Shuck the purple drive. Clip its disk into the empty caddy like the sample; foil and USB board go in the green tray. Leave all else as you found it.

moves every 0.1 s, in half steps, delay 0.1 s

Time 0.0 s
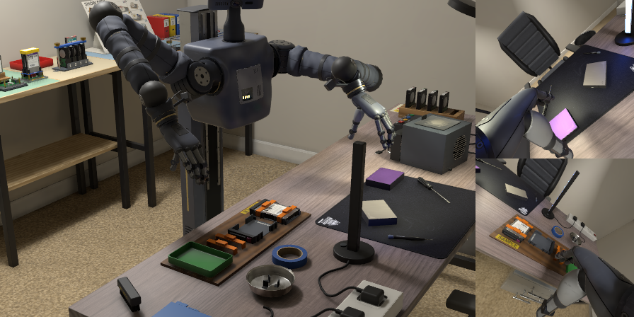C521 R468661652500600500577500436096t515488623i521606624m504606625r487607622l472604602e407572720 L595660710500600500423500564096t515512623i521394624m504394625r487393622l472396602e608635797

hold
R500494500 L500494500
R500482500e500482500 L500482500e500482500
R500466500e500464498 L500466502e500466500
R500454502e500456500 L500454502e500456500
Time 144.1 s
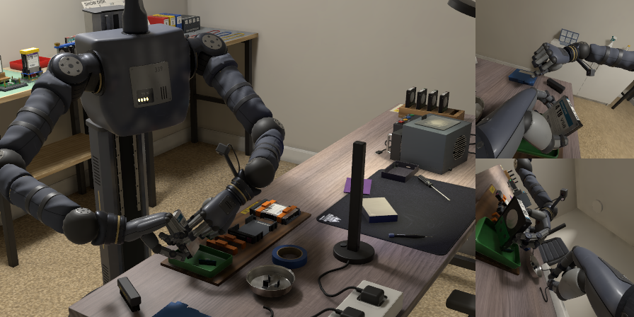C521 R472670561570570487566442548000t514537623i519548625m506544568r490541561l479540555e366639605 L469675598424564514517499598063t514491625i523414625m507414625r490457556l478458551e521649693

hold
L506498499501494512500
L510500499503490524500
L514502498503488528500e496520515
L512500499503488528500
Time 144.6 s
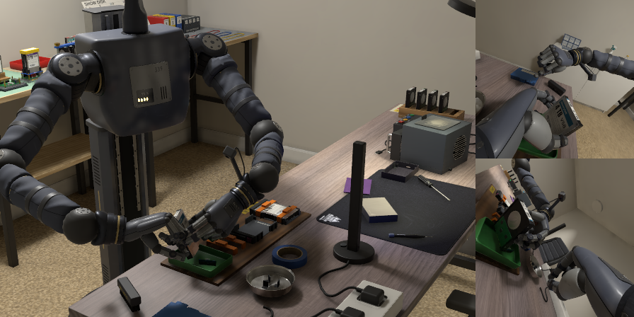C521 R472670561570570487566442548000t514537623i519548625m506544568r490541561l479540555e366639605 L471675597417554511513500599063t514491625i523414625m507413625r490457556l478458551e520651695

L514502498504488530500
Ri499501500 L512504501504490530500
L512502501502490530500t508441477
Ri500501500 L512502501501490528500
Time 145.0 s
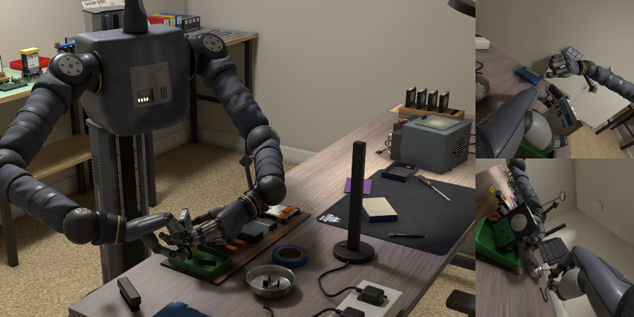C521 R472670561570570487566442548000t514537623i518548625m506544568r490541561l479540555e366639605 L473675597406534504504499600063t514491625i523414625m507414625r490457556l478458551e518656698

L506504501500492518500
L502500502
Ri500502500
Ri500502500
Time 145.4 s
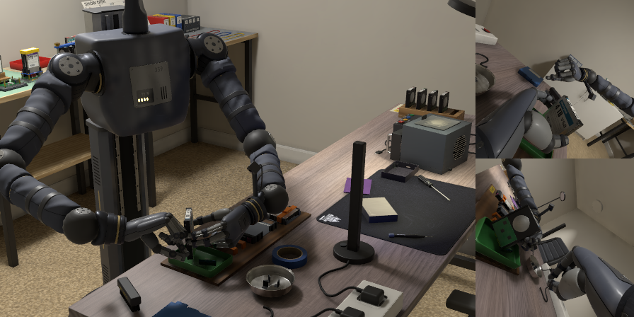C521 R472670561570570487566442548000t514537623i518548625m506544568r490541561l479540555e366639605 L474675597403524500500499600063t516491625i523414625m507414625r490457556l478458551e515660700

Ri500502500
Ri500502500
Rt500503499
Rt500499500i500509502
Rt500486503i499522504m500500502r500500501
Rt499463503i498542503m500500504r500500502l500500501
Rt500455499i497549498m500500505r500499503l500500502
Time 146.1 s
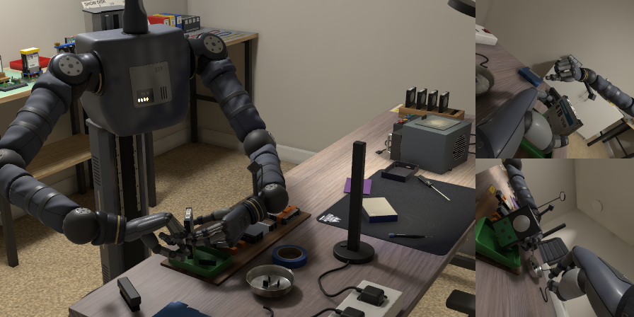C521 R472670561570570487566442548001t514533624i518555627m506544569r490541561l479540555e366639605 L474675597403524500500499600063t516491625i523414625m507414625r490457556l478458551e515660700

Rt501466496m500500504r500499503
Rt501482496i499520495l500500502
Rr500500502
Rt500498499i500503499l500500502
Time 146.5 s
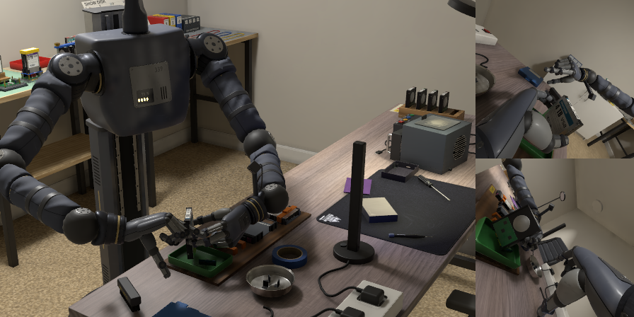C521 R472670561570570487566442548071t515488623i516604624m506544574r491540564l478540557e366639605 L474675597403524500500499600063t516491625i523414625m507414625r490457556l478458551e515660700

Rt500505502i500498501l501499502 L498498500500502498500
R500494502503494510500t500514502i500489502 L490494501500508480500
R502490502507486521500t500515502 L482490502497514460500
R502488500507482527500i499489499 L478488505496518452500
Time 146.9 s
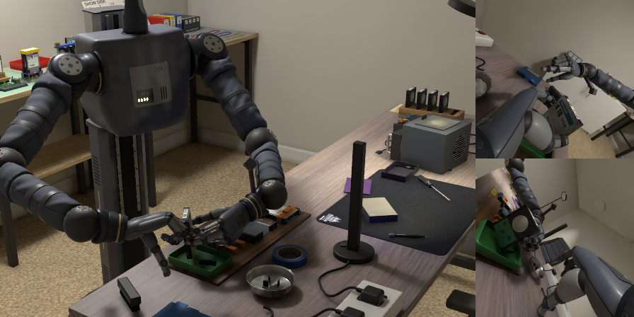C521 R472669561567574491567445549061t515494624i516598626m506544574r491540566l479539559e366638604 L473674597406534504504500600063t516491625i523414625m507414625r490457556l478458551e516658699

R502490500507482529500t500506499i499489492 L478490505494518450500
R500490502507484529500t500502497i500488486 L476488505492518449500
R502490504507484529500t500506492i501489484 L475488507492518449500
R502490502506482530500t501511485i501497493 L477492507490518451500e517450476
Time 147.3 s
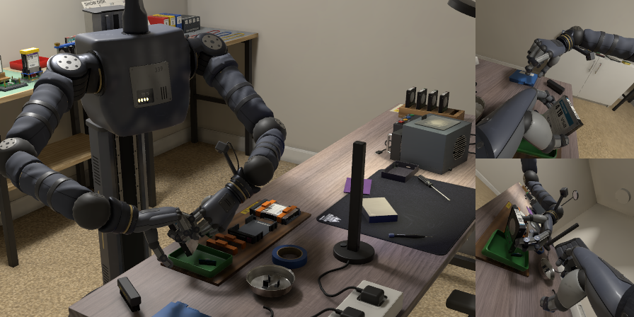C521 R472668562550587503571457555043t515505624i515581614m506544574r491540566l479539560e375630599 L468674598427567513518500598063t516491625i523414625m507414625r490457556l478458551e522649694

R504492504504482530500t501510485i501497496 L479496507488518451500
R504494504504482530500t500507494i500497498 L483502508484518452500t505441477
R505494505501482528500t500512501i502486494m500500498r499501498l500501498 L483508512482516452500
R506492519502482530500t500501497i500499500m499500500r499500500l500501500 L485510512482516452500
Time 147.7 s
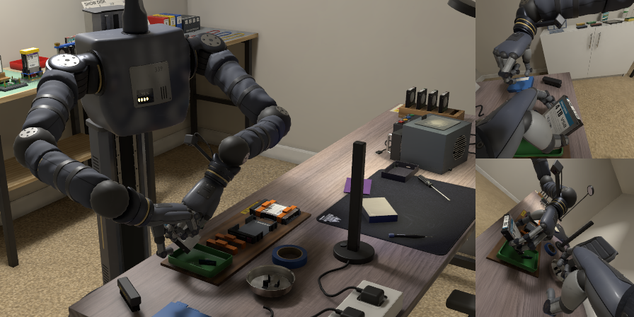C521 R472667563528595511571471564028t516517610i516576607m506544574r491540566l479539559e388623596 L465675600460591513531500595063t516491625i523414625m507414625r490457556l478458551e525639690

R508494535500482532500t500507496i501494499m500500499r500500499l500500499 L485510512482516452500
R512498547498482532500t500496496i499507502m500500501r500500501l500499501 L485512512480516452500
R513504557498480534500i499505501r500500501 L486514514478516452500
R515508561498480534500l500500501 L486514514476516454500
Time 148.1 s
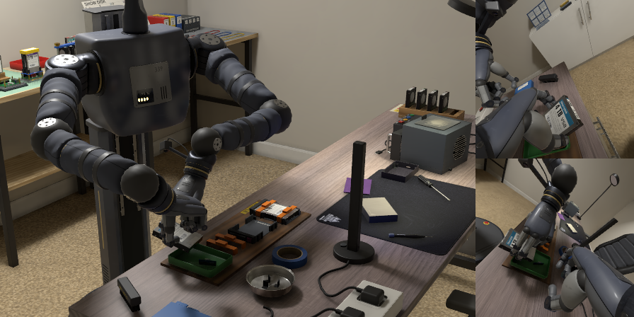C521 R473666571503599513566489574023t516521607i517573607m506544574r490540565l479539559e398618595 L464678602497600502542500591063t516491625i523414625m507414625r490457556l478458551e525634687

R517510562498480532500t500498500 L488514514477514456500
R513512561496480533500 L491510509485508472500
R509516557496482531500
R504522552496488521500
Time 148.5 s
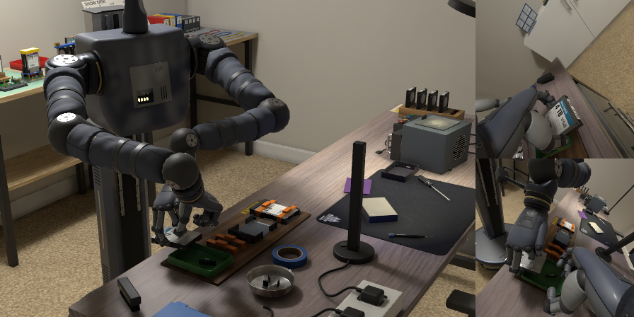C521 R474669584476597508555507584027t516518606i516576608m506544574r490540566l478539560e408616597 L462681603522597487550500587063t516491625i523414625m507414625r490457556l478458551e523632685

R499530546
R493536541
R488536536
R493524523 L500498500t504441477i498532495m499531490
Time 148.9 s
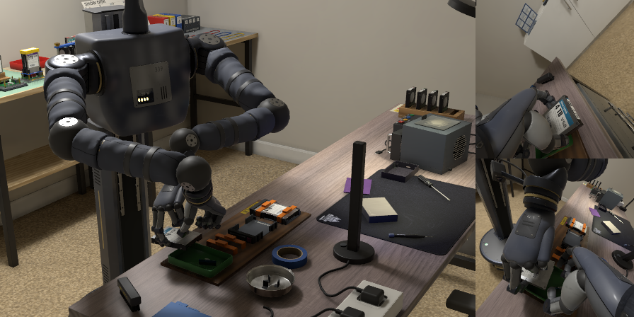C521 R473676594470595506551511585027t516518606i516576608m506544574r490540566l478539560e408618597 L462681603522597488550500587063t516491625i523414625m507414625r490457556l478458551e523632685

Le504492500
hold
hold
hold
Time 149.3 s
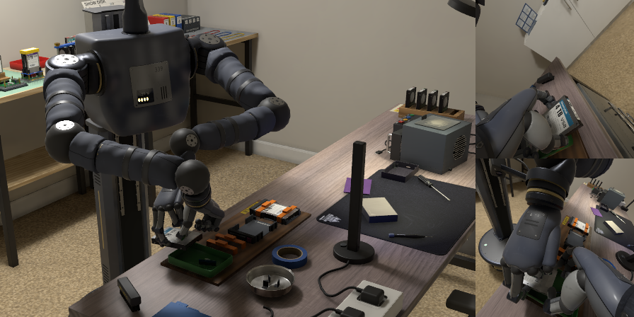C521 R473678596470595506551511585027t516518606i516576608m506544574r490540566l478539560e406620597 L462681603522597488549500587063t515491625i523414626m507414625r490457556l478458551e524632684

R496502502
R494506503
R496510502
R496508502
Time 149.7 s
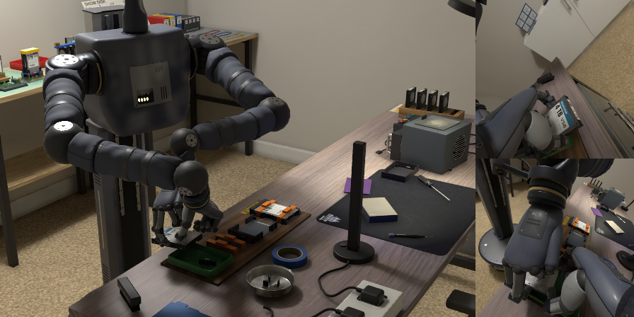C521 R472679596470595506551511585027t516518606i516576608m506544574r490540566l478539560e405620597 L462681603522597488549500587063t515491625i523414626m507414625r490457556l478458551e524632684

R498508502
R498506502
R500506502
R500506500
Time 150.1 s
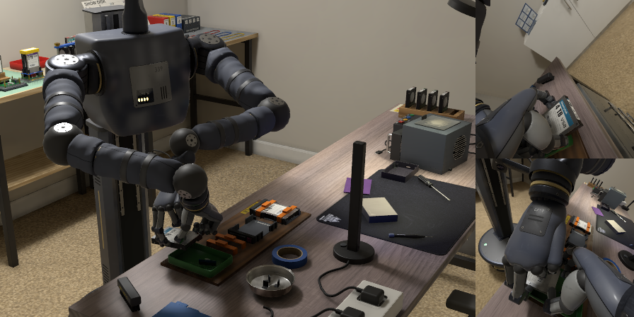C521 R472680597470595506551511585027t516518606i516576608m506544574r490540566l478539560e404621597 L462681603522597488549500587063t515491625i523414626m507414625r490457556l478458551e524632684

hold
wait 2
Rt501505500i501495500
hold
Ri500495500
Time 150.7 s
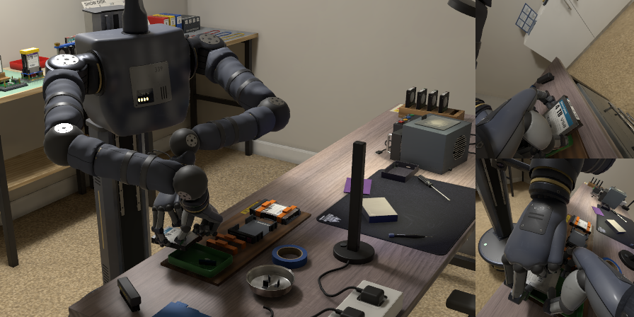C521 R472681597470595506551511585026t516519606i516575607m506544574r490540566l478539560e405622597 L462681603522597488550500587063t515491625i523414626m507414625r490457556l478458551e524632684

Rt500502500i500495500
Ri500500501
Rt500499500i500501500
Ri501497499
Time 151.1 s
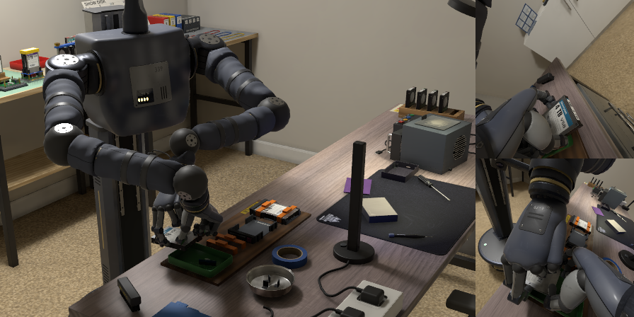C521 R472681597470595506551511585019t517523607i517571608m506544574r490540566l478539560e405622597 L462681603522597488550500587063t514491625i523414626m507413625r490457556l478458551e524632684

Rt500502499i501493498m500500497r500501498l501500498
Rt500506498i501491497r500500497l501500497
Rm500500497r500500497
Rt500506499i501492498m500500497r500500497l501500497
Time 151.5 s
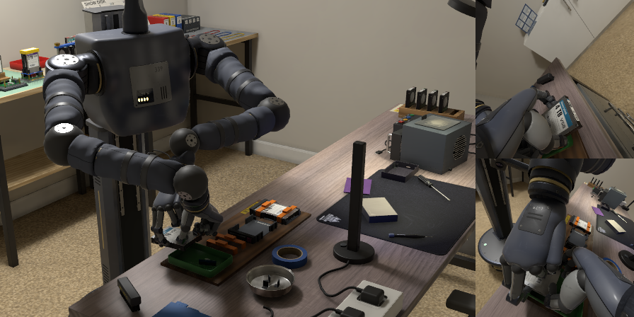C521 R472681597470595506551510585014t517526605i517567606m506544571r490540564l479539557e405622597 L462681603521597487550500587063t512491624i524414626m507413625r490457556l478458551e523632684

Rm500500497r500500497 Lt509442478
Rt500503500i501493499m500500497r500500497l500500498
Rt501503499i501493498m500500497r500500497l500500498
Rt501503499i501492498m500500497l500501498 Lt511442478
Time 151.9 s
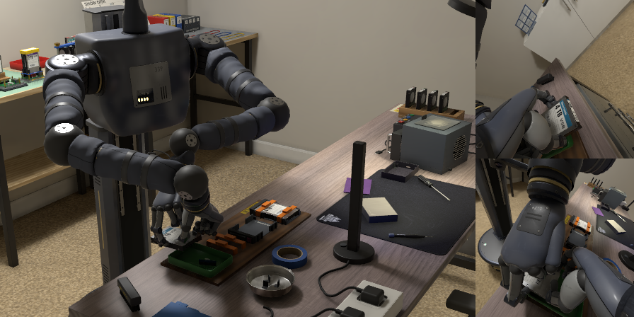C521 R472681597470595506551510585007t517531605i518564607m506544568r490540560l479539555e405622597 L462681603521597487550500586063t511490624i524413626m508412625r490457556l478458551e523631684

Rt501503499i502492497m500500497r500501497l500501498
Rt500503500i501492498m500500497l500501498
Rm500501498
Ri500495500r500502499l500501499
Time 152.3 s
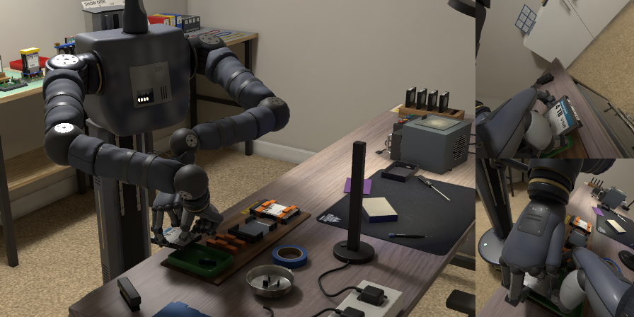C521 R472681597470595506551511585000t518535604i519557605m506544564r490541557l479540552e405622597 L462681603522597488550500587063t515491625i523413626m507413625r490457556l478458551e523631684

Rl500501500
Rt500500501i500498501m500500502r499501501l500500501
Rt500501501i500497500m500499503r499500502l501499502
Rm500499503r500499503l501499502
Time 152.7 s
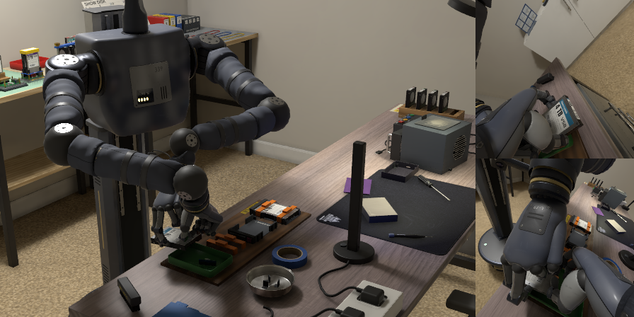C521 R472681597470595506551511585000t518536605i519555606m506545564r490542557l478541552e405622597 L462681603522597488550500587063t516491625i523413626m507413625r490457556l478458551e524631684

Rt500503499i500497499m500500502
R500500500t500503499i500496499
Rt500504499r500501499
Rt501504499i501496499m500500499l500501499
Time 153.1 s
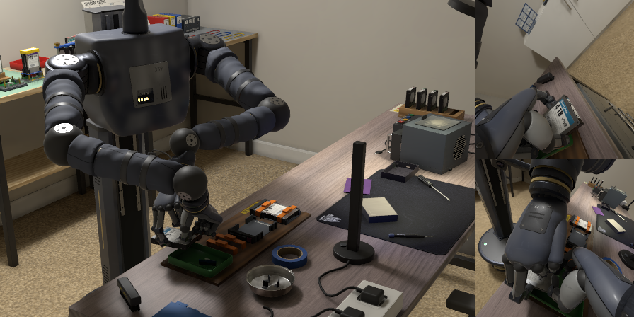C521 R472681596470595506551511585000t518538604i519552606m506544566r490541559l479540554e405622597 L462681603522597488549500587063t517491625i523413626m507414625r490457556l478458551e524632684

Rt501504499i501496499m500500498r500501498
R498500498t500503499m500501498r500501498l500501498
R495500495t500501500i500498500
hold
